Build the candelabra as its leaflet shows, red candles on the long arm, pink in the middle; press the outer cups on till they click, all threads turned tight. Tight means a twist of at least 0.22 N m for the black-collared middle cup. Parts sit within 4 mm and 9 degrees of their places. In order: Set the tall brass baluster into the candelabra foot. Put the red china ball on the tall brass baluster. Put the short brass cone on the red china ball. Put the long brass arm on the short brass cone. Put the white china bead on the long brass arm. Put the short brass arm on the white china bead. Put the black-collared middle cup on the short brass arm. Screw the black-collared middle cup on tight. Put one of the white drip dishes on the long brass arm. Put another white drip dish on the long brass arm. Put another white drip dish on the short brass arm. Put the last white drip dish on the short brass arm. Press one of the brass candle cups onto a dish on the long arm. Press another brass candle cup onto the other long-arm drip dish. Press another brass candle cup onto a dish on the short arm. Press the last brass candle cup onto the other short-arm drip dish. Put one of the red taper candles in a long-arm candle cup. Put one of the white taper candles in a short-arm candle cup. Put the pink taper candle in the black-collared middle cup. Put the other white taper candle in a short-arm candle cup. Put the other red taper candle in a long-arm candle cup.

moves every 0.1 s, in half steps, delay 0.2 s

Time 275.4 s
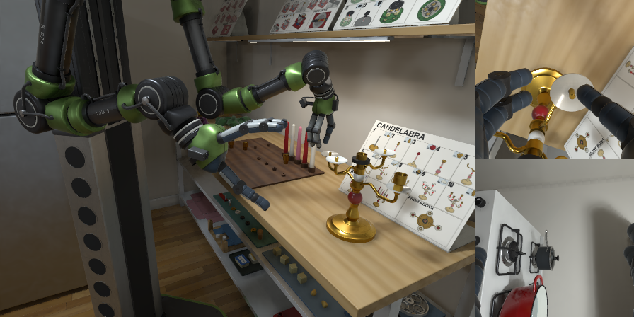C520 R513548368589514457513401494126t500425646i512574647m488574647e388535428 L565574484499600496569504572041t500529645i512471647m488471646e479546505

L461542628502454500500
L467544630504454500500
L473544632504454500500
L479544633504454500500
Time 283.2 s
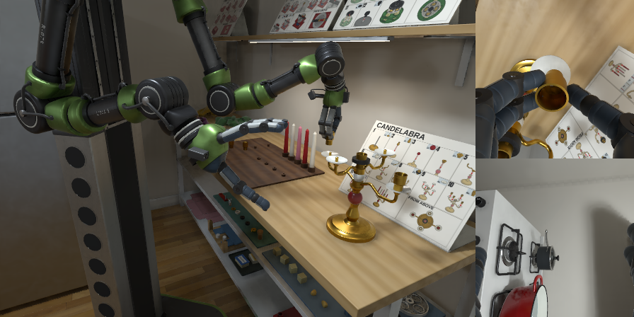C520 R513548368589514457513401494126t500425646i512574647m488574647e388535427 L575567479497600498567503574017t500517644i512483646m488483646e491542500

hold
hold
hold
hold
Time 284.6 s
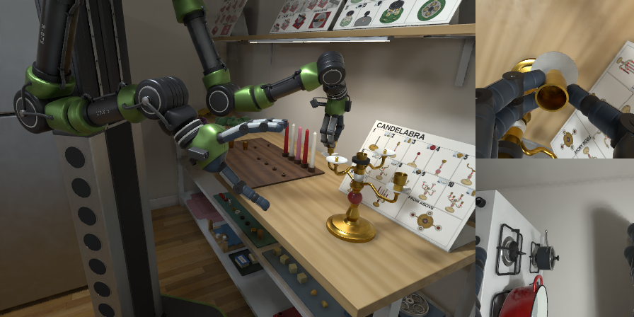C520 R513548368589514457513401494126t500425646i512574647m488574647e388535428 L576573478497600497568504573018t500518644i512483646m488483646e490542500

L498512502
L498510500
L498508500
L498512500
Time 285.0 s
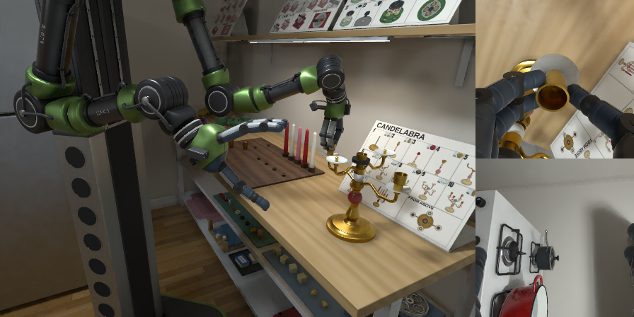C520 R513548368589514457513401494126t500425646i512574647m488574647e388535428 L576575478497600497568504573017t500518644i512483646m488483646e490542500

L498514500
L498516502
L498518502
L498518500
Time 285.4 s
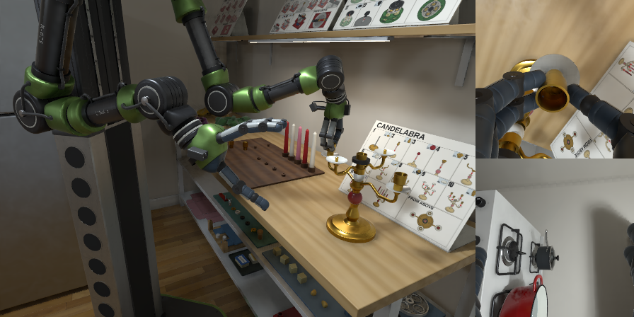C520 R512548368589514457512401494126t500425646i512574647m488574647e388535427 L576575478498600497568504573017t500518644i512484646m488483646e490542500

L500498500
hold
Lt500478490i500517493m500517493
hold
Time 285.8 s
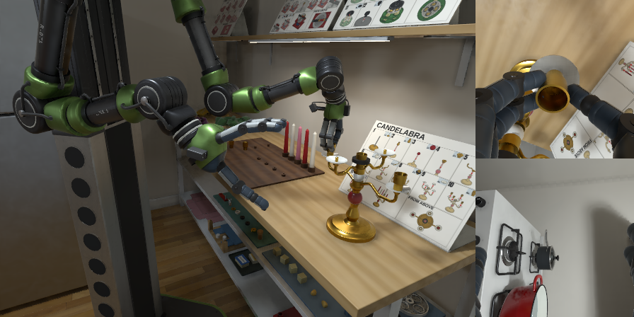C520 R512548368589514457512401494126t500425646i512574647m488574647e388535427 L576575478498600497568504573017t500518644i512484646m488483646e490542500

hold
hold
L498498500
L498496500
L498494500
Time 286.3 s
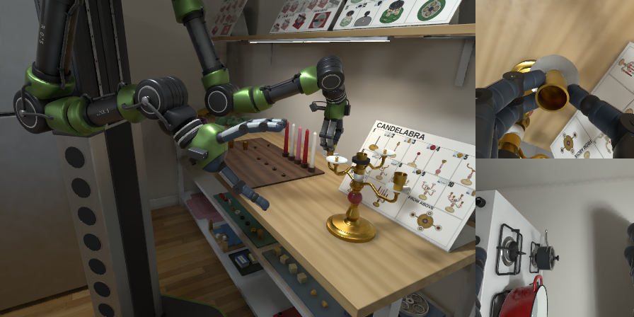C520 R513548368589514457513401494126t500425646i512574647m488574647e388535427 L576575478497600497568504573017t500518644i512483646m488483646e490542500

hold
hold
hold
hold
L498498500t500489496i500509497m500509497
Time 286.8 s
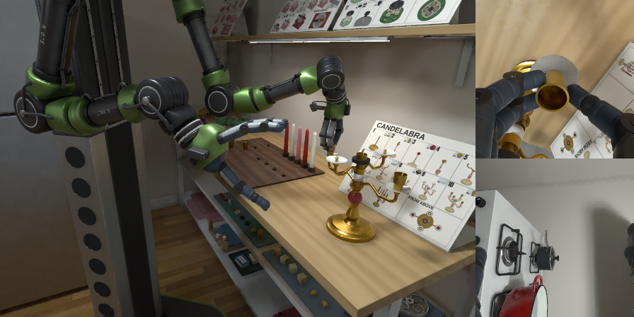C520 R513548368589514457513401494126t500425646i512574647m488574647e388535428 L576575478497600497568504573018t500518644i512483646m488483646e490543500

L498500500t500499500i500501500m500501500
Lt500502500i500499500m500499500
Lt500503500i500498500m500498500
Lt500503500i500496500m500497500
Lt500506500i500492500m500493500
L498500500t500507501i500492500m500493500
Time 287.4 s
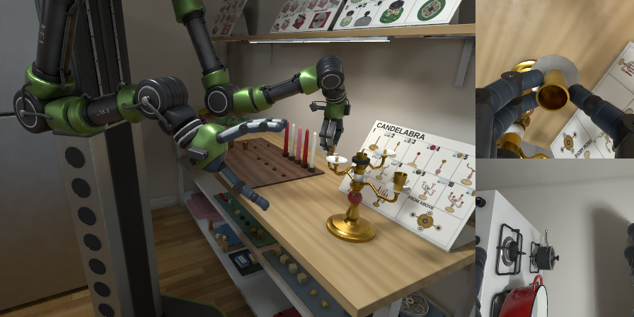C520 R513548368589514457513401494126t500425646i512574647m488574647e388535428 L576575478497600497568504573024t500521644i512481646m488480646e490542500

L498496500t500505501i500495500
L498480500
L496458502
L493430512
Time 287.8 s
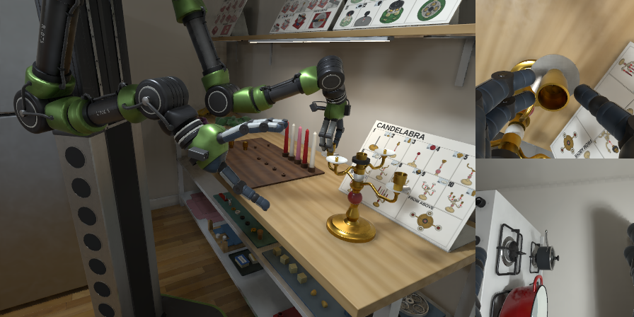C520 R513548368589514457513401494126t500425646i512574647m488574647e388535428 L576575478497600497568504573036t500527645i512474646m488474646e490542500

L485418529500496500500t500503500i500497500m500497500
L473446559500492500500
L461488590500488500500t500502500m500498500
L452522613500486500500
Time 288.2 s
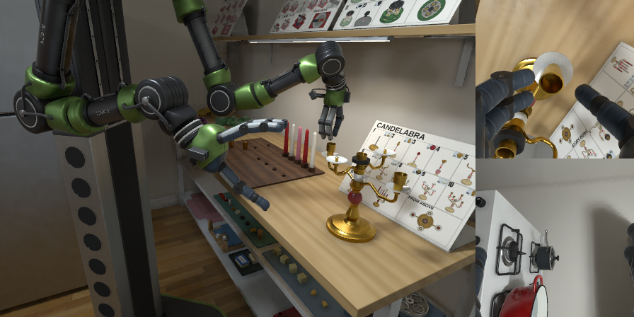C520 R513548368589514457513401494126t500425646i512574647m488574647e388535428 L574563482498600497566504575040t500529646i512472647m488472646e491542501

L448536619502486500500
L446540619502486500500
L446542619502484500500
L446542619502484500500
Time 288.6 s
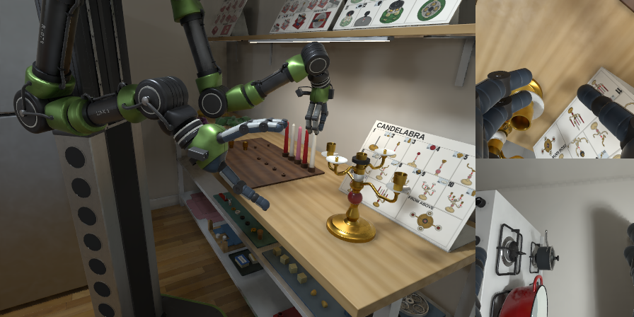C520 R513548368589514457513401494126t500425646i512574647m488574647e388535428 L566568501498600497560504580042t500530646i512471647m488471647e480546509

L448542617502484500500
L446540617502486500500
L448540617502486500500
L446540619502486500500
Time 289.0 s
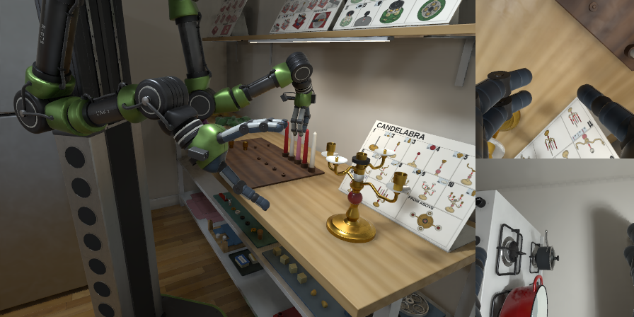C520 R513548368589514457513401494126t500425646i512574647m488574647e388535427 L558575522498600497552504585042t500530646i512471647m488471647e468548513

L448542617502484498500
L446542619504484498500
L448542617504484498500
L448540617504486500500
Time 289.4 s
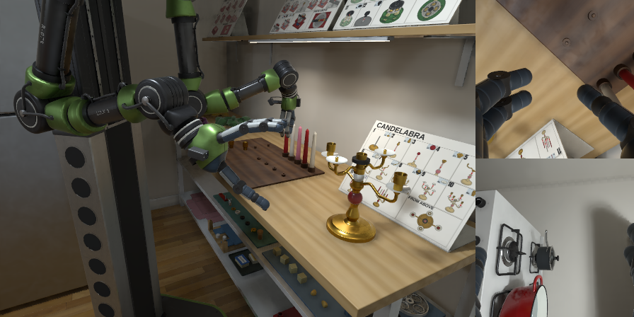C520 R513548368589514457513401494126t500425646i512574647m488574647e388535427 L549583542499600497545503589042t500530646i512471647m488471647e460548513

L448540617502486500500
L448542619502486500500
L448542619502484500500
L448542619504484500500
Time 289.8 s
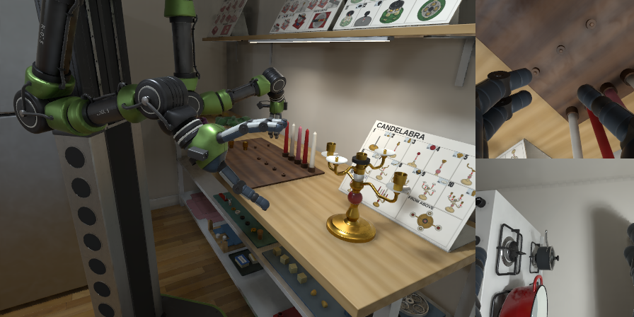C520 R513548368589514457513401494126t500425646i512574647m488574647e388535427 L541590562500600497537503593042t500530646i512471647m488471647e457548512

L448540619504484500500
L448540619504486500500
L450540619502486500500
L450540619502486500500
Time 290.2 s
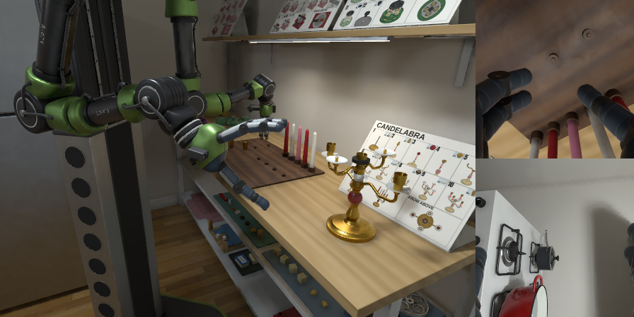C520 R513548368589514457513401494126t500425646i512574647m488574647e388535427 L532597582500600498528502596042t500530646i512471647m488471647e459548513

L450540619502484500500
L448542619504484500500
L450542619504484500500
L450540617504486500500
